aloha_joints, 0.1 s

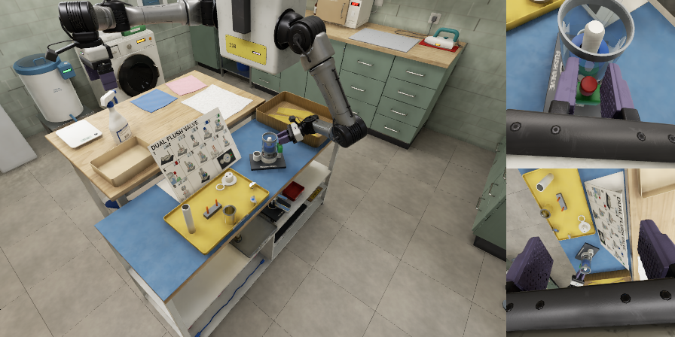R joints 92 28 -75 83 89 -102 -120, 596 -135 621, 4 3 -100, -8 -100 -4, 94. L joints 0 41 -121 101 -91 -70 -71, -32 122 151, 64 -63 -44, -70 -71 0, 26. Torso joints 611. Base. Camera 912 732 1012, -55 -46 -69, -64 77 0
[0.005, 0.716, -2.115, 1.755, -1.593, -1.230, -1.246, 0.28, 1.599, 0.485, -1.316, 1.451, 1.550, -1.789, -2.098, 1.00, 0.611, 0.000, 0.000, 0.000]

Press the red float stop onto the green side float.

[0.006, 0.719, -2.116, 1.757, -1.592, -1.228, -1.246, 0.30, 1.599, 0.485, -1.316, 1.451, 1.550, -1.789, -2.098, 1.00, 0.611, 0.000, 0.000, 0.000]
